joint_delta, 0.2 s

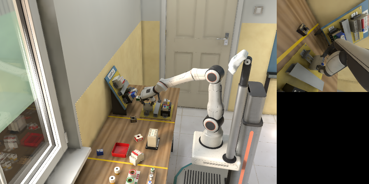R joints 21 -1 122 -25 18 -18, 576 -235 76, 3 -44 -90, 100 3 2, 22, tips 20 37 176, 21 96 178, 9 64 89, -14 61 79, -31 60 72. Torso joints 330. Camera 185 1550 1215, 22 -84 -49, -97 -24 -3

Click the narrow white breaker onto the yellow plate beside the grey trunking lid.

R503505504510492488485t504524494i503478494m500500500r499500500l501500500 T499
